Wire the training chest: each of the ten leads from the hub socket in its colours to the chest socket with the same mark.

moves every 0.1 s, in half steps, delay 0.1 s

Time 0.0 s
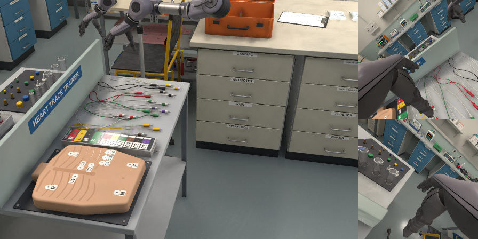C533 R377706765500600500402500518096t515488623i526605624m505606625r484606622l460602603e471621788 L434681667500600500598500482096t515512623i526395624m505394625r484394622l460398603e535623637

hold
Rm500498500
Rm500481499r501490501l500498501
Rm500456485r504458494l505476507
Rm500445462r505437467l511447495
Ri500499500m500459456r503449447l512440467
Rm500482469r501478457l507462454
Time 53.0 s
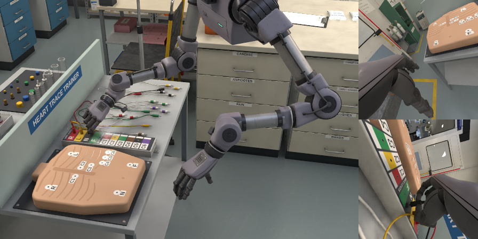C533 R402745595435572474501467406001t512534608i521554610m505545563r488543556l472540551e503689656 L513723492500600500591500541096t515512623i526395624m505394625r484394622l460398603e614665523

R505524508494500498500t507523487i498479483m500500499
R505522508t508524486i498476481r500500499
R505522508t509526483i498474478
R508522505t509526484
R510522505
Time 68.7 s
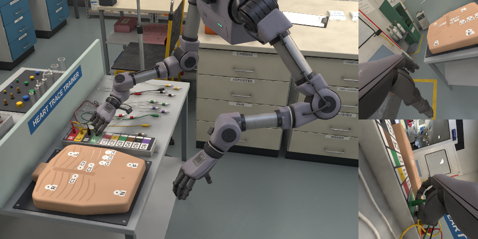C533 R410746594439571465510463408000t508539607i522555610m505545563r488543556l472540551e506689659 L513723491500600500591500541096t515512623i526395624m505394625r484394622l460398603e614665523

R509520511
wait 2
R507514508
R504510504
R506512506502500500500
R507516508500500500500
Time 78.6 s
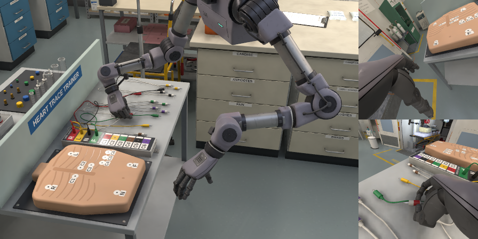C533 R441753638543589513510510401001t514533608i521554610m505545563r488542556l472540551e490685670 L513723492500600500591500541096t515512623i526395624m505394625r484394622l460398603e614665523

R481428453486500531500t503510497i499490494
R481438447486498535500t503511496i499488493
R480454445484498535500t503513495i499487492
R481470449484500535500t504514494i499486491
R479480451484500535500t504515493i499485490
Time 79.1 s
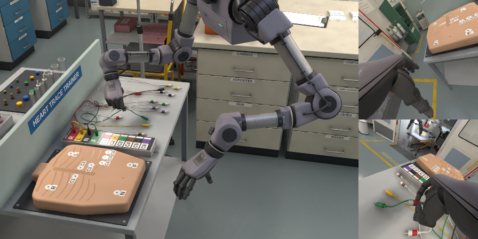C533 R436737626516599503509501400001t513533608i521554611m505545562r488543556l472540551e499687672 L513723492500600500591500541096t515512623i526395624m505394625r484394622l460398603e614665523

R481484449484498537500t504513494i499487491
R481488447484498537500t503509496i499491494
R481490449484500537500t503507497i499492495
R481490451486500535500
R481490451486498537500t503508497i499491495
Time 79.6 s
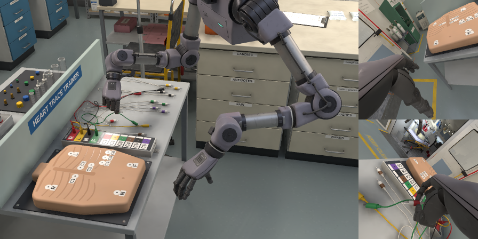C533 R429733612484598489511491401001t513533608i521554611m505545562r488543556l472540551e507689665 L513723492500600500591500541096t515512623i526395624m505394625r484394622l460398603e614665523

R481492449484498537500t503508497i500492495
R481498449484500535500
R481502449484500535500i499491495
R481504449486500537500t502510496i499490494
R483514457488500533500t503511495i499489493
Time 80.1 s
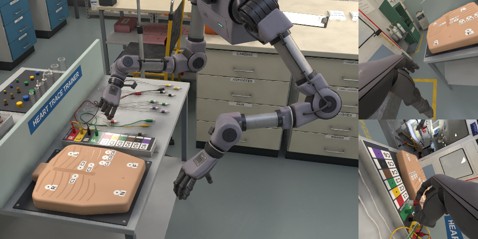C533 R422731599454585476517482403001t514533609i521554611m505545562r488543556l472540551e515690656 L513723492500600500591500541096t515512623i526395624m505394625r484394622l460398603e614665523

R488532467490498525500t503513494i499488492
R493540480493498514500t504514494i499487491
R497534492t503513494i499488492
R500522498t503511495i499489493
R500510500t503507497i499492496
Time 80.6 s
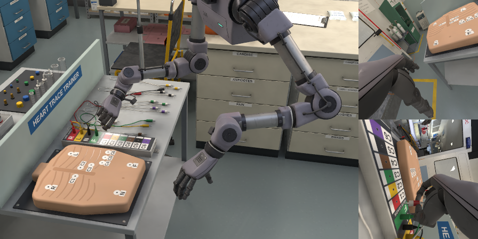C533 R419737591439573470521479405001t513533608i521553610m505545562r488543556l472540551e516690653 L513723492500600500591500541096t515512623i526395624m505394625r484394622l460398603e614665523

hold
hold
R500508496490500495500t503508497
R498516494481502491500
R496516494486502493500
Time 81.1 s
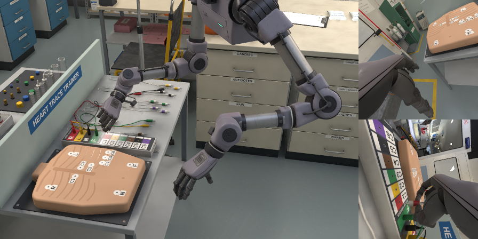C533 R419739590440573468521476405001t513533609i521553611m505545562r488543556l472540551e515690654 L513723492500600500591500541096t515512623i526395624m505394625r484394622l460398603e614665523

R496512494
R495510492
R496506494
R502504500
R508502505
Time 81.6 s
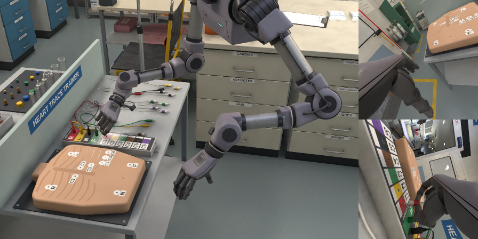C533 R418742589441573464519469407001t513533609i521553611m505545562r488543556l472540551e512690655 L513723492500600500591500541096t515512623i526395624m505394625r484394622l460398603e614665523

R512502507
R512502507
R515502509t504509496i500491494
R517504509t504511495i499490493
Rt504512495i499489493
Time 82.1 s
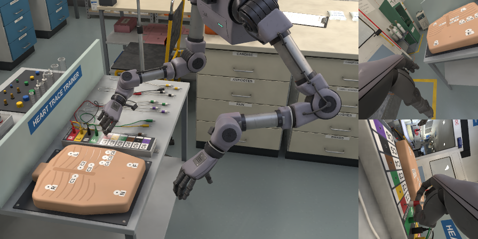C533 R420742590441572464519469407001t513533609i521553611m505545562r488543556l472540551e514690656 L513723492500600500591500541096t515512623i526395624m505394625r484394622l460398603e614665523

R506504502t504514494i499487492
Rt505515493i499486491
Rt505516492
hold
Rt506519491i499483488m500500501
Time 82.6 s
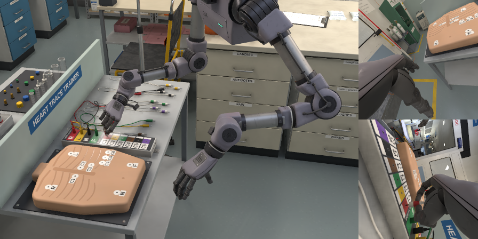C533 R421742591441572464519469407001t512533609i521553610m505545562r488543556l472540551e515690657 L513723492500600500591500541096t515512623i526395624m505394625r484394622l460398603e614665523

R502506502t508526484i498477480r500500501
R502510504498500500500t508528482i498475478
R502516506496500498500t509528482
R503522510496500498500i498474478m500500499r500500499
R501524512496500498500
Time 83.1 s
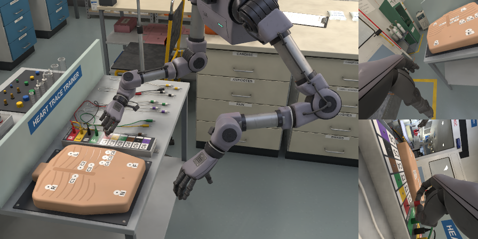C533 R422744590442572462519467408000t509536608i521553610m505545563r488543557l472540551e515690657 L513723491500600500591500541096t515512623i526395624m505394625r484394622l460398603e614665523

R501530514496498496500
R501528514
R501526512500500498500
R503520508
R505520508
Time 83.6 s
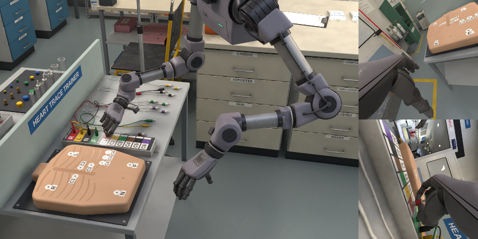C533 R421746591443571459519462409000t508538606i521554610m505545562r488543556l472540551e512690660 L513723491500600500591500541096t515512623i526395624m505394625r484394622l460398603e614665523

R507520510t511523486
R507520512
hold
R505520512
hold
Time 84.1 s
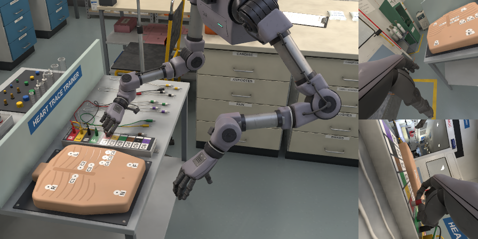C533 R421746591443571459518462409000t508539606i522555610m505546562r488543556l472540551e513690660 L513723491500600500591500541096t515512623i526395624m505394625r484394622l460398603e614665523

hold
R502510506t510519490i498475482
R500502502t510515493i499479486r500501499l500500499
R500500500t509511496i499483490m500500499
R500500500t508509496i499486491
Rt507505497i499491494m500499502r500499502l500499502
